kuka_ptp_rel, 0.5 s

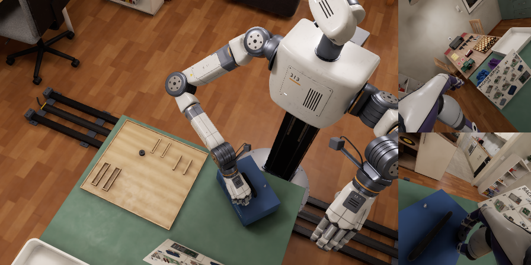R joints 45 37 -78 110 54 -46 -4, 413 -6 114, 1 6 -100, 29 96 6, 23, tips 15 24 125, 24 64 126, 6 62 126, -10 40 66, -22 39 59. L joints 109 54 -66 104 82 -102 47, 522 260 602, 0 0 -100, -100 0 0, 96, tips 15 12 123, 21 -106 124, 4 -106 125, -13 -107 122, -28 -104 102. Torso joints 782. Base. Camera 954 171 1487, -42 -30 -86, -62 79 3

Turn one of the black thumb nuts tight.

R: PTP_REL {A1 -11.55, A2 -2.52, A3 7.54, A4 6.82, A5 -29.53, A6 -11.57, A7 33.17}
R: GRIP(1.0)
R: SET_thumb({thumb_x 3.4, thumb_y 28.9, thumb_z -10.0})
R: SET_index({index_x -1.6, index_y -13.4, index_z -5.4})
R: SET_middle({middle_x -0.7, middle_y -12.4, middle_z -6.8})
R: SET_ring({ring_x 0.1, ring_y 0.1, ring_z -4.6})
R: SET_little({little_x 0.6, little_y 0.8, little_z -2.6})
L: PTP_REL {A1 -0.04, A2 -0.04, A3 -0.03, A4 -0.07, A5 -0.04, A6 0.04, A7 -0.03}
